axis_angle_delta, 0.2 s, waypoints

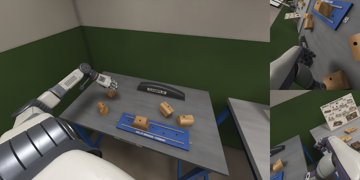R 469 -357 1129, 28 77 -57, 94 -34 0, 82, tips 15 -1 125, 21 95 126, 4 95 125, -12 96 122, -28 96 106. L 480 558 1003, 45 13 -89, -29 96 -1, 82, tips 15 1 124, 21 -95 126, 4 -95 126, -12 -96 122, -27 -93 108. Base. Camera 116 50 1534, 59 45 -68, 60 -80 0

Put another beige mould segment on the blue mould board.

right position: 0.0 0.0 0.0; thumb: 0.0 0.0 0.0; index: 0.0 0.0 0.0; middle: 0.0 -0.1 0.0; ring: 0.0 0.1 0.0; little: 0.0 0.1 0.0
left position: 0.2 2.4 -0.6; rotation: 0.18 -0.67 -0.72 9.7; gripper: 8.1; thumb: 0.0 0.0 0.0; index: 0.0 0.1 0.0; middle: 0.0 0.0 0.0; ring: 0.0 0.0 0.0; little: -0.1 -0.4 -0.1
base: 0.0 0.0 0.0
